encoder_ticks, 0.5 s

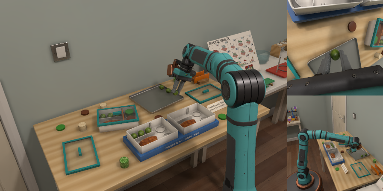R joints 23 9 95 24 88 -27, 686 -172 97, 0 44 -90, 0 90 44, 26. Base. Camera -297 609 812, 74 -43 -51, -52 -85 -4
2314,2145,3124,2322,3047,1746,26,0,0,2048

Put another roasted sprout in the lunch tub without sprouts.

2268,1991,3280,2335,3029,1787,25,0,0,2048
